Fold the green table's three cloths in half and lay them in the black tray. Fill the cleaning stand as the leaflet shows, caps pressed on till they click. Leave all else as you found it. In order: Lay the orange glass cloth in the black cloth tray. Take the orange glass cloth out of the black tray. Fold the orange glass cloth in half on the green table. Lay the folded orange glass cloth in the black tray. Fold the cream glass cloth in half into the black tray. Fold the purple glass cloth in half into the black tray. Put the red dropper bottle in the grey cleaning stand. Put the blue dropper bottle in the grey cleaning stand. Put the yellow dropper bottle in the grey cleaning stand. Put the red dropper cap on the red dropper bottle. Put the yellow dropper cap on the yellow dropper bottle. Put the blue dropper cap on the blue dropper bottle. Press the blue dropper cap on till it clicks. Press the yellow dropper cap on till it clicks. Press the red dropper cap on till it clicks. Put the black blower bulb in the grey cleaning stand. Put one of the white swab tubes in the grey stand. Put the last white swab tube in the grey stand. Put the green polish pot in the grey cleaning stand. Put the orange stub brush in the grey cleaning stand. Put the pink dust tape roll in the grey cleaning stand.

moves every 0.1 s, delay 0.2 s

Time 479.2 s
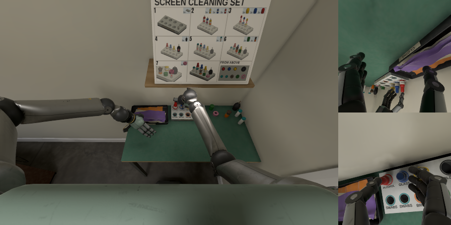C554 R527668395490584553597520487060t500462645i523539647m500539647r477540647e560625277 L467671348539589524447500585126t500575645i523426647m500426647r477426647e386566295 E500554

Rt500497500
Rt500494500
Rt500494500
R501499499t500503500i500498500m500498500r500498500
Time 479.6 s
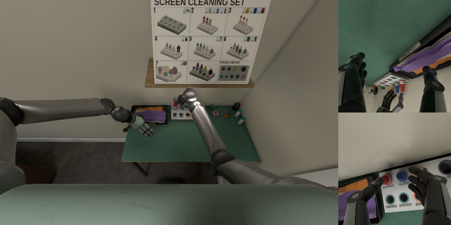C554 R527667395491584553597519487056t500466645i523539647m500539647r477540647e560625277 L467671348539589524447500585126t500575645i523426647m500426647r477426647e385566295 E500554

R501497498500500498500t500508500i500495500m500495500r500495500
R500496498500499497500t500512500i500492500m500492500r500491500
R497495498499499495500t500505500i500489500m500489500r500489500
R495495498499499494500t500505500i500489500m500489500r500489500
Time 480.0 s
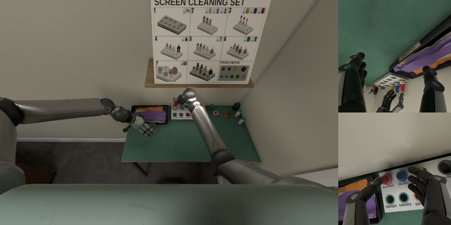C554 R527667395492585553597518487055t500465645i523537647m500538647r477538647e560625278 L467671348539589524447500585126t500575645i523426647m500426647r477426647e385566295 E500554

R494495499499498493500t500504500i500495500m500495500r500494500
R493497499499497493500i500496500m500495500r500495500
R491497501500496494500t500506498i500498499m500497499r500497499
R488498501500496494500t500501500i500499500m500499500r500498500
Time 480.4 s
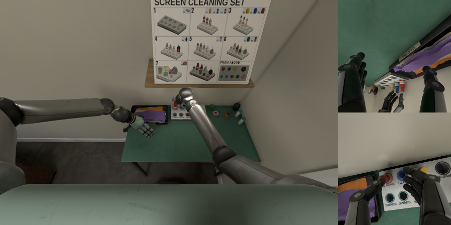C554 R525665394498586551599509489037t500472645i523526647m500527647r477526647e562623281 L467671348539589524447500585126t500575645i523426647m500426647r477426647e385566295 E500554

R487499502499496495500i500499500m500499500
R487502502499495496500
R489507502500495497500
R491512501500496498500
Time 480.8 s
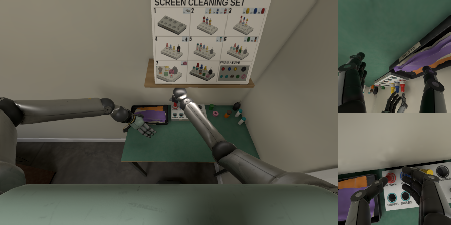C554 R519665395503586551600499495032t500475645i523525646m500525646r477524647e561620286 L467671348539589524447500585126t500575645i523426647m500426647r477426647e385566295 E500554

R496511500
R499509500
R501505499
hold
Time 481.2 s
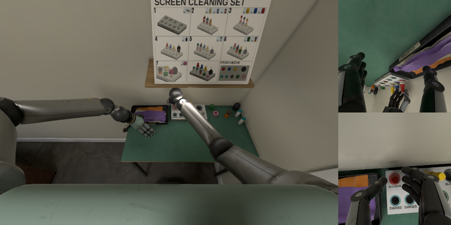C554 R515669396504586550600496500032t500474645i523524646m500524646r477524647e559618287 L467671348539589524447500585126t500575645i523426647m500426647r477426647e385566295 E500554

hold
hold
Rt500504500i500497500m500497500r500496500
R501500499t500505500i500495500m500495500r500494500
Rt500505500
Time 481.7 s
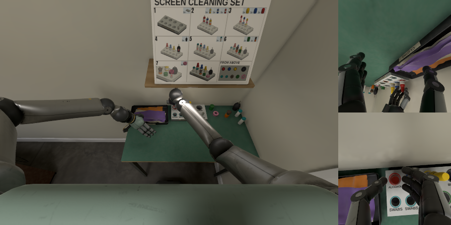C554 R515671396503586550600496500032t500474645i523524646m500524647r477524647e559619287 L467671348539589524447500585126t500575645i523426647m500426647r477426647e385566295 E500554

Rt500505500i500495500m500495500r500495500
Rt500501500i500499500m500499500r500499500
Rt500504499i500498500m500498500r500497499
Rt500501500r500499500
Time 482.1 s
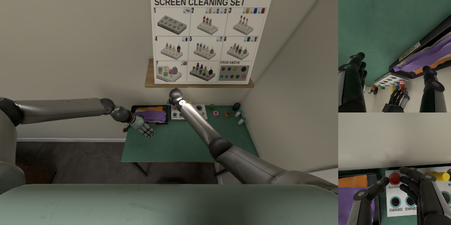C554 R515671396503586550600496500021t500480645i523519646m500519647r477518647e559619287 L467671348539589524447500585126t500575645i523426647m500426647r477426647e385566295 E500554

Rt500502500i500499500r500498500
Rt500506498i500497499m500496499r500496499
Rt500511496i500495498m500494498r500494498
hold
Rt500507497m500493498
Rt500504499i500499500
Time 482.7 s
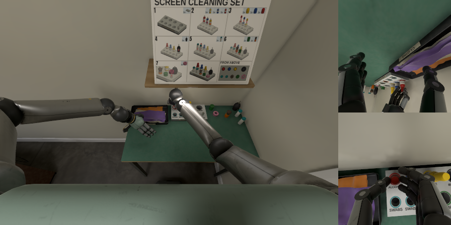C554 R515671396503586550600496500017t500483644i523516646m500518647r477513646e559619287 L467671348539589524447500585126t500575645i523426647m500426647r477426647e385566295 E500554

Rt500502500i500500501m500494499r500500501
Rt500501500r500501501
hold
R501498499t500501500i500501500
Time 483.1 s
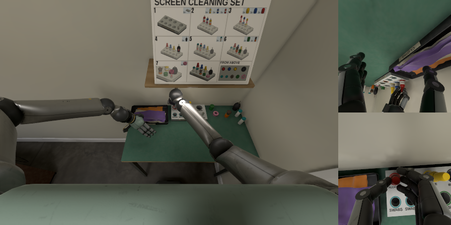C554 R515671396503586550600496500016t500485644i523513645m500519647r477511645e559619287 L467671348539589524447500585126t500575645i523426647m500426647r477426647e385566295 E500554

R501497499t500500501m500495498r500501500
R501496499i500501501m500496499
R501496499i500501501r500502501
Rt500501499
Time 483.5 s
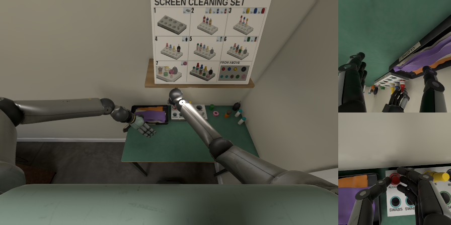C554 R515670396503586550600496500017t500483645i523514645m500518647r477512646e559619287 L467671348539589524447500585126t500575645i523426647m500426647r477426647e385566295 E500554

Rt500501499i500501500m500497499
hold
hold
Rt500501500
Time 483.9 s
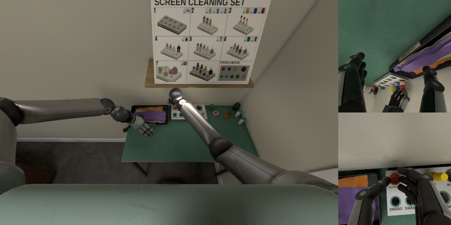C554 R515670396503586550600496500018t500482645i523515646m500518647r477513647e559618287 L467671348539589524447500585126t500575645i523426647m500426647r477426647e385566295 E500554

hold
R501501498m500498499
R501502498
R501502499
R501501499
